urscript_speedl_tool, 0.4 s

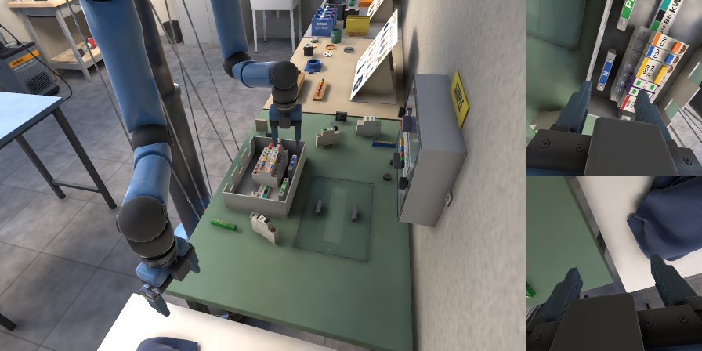R -230 606 339, 0 100 0, -45 0 -89, 94. L 23 604 825, -1 100 -1, -99 -1 14, 60. Base. Camera 738, -6 67 74, 100 8 0

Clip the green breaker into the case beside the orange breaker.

speedl(in_tool([0.000, 0.000, 0.000, 0.00, 0.00, 0.00]), a=5) # right
rq_move(0) # right
speedl(in_tool([-0.197, -0.172, 0.033, 0.01, -0.01, -0.42]), a=5) # left
rq_move(92) # left
set_base([0.000, 0.000, 0.000])
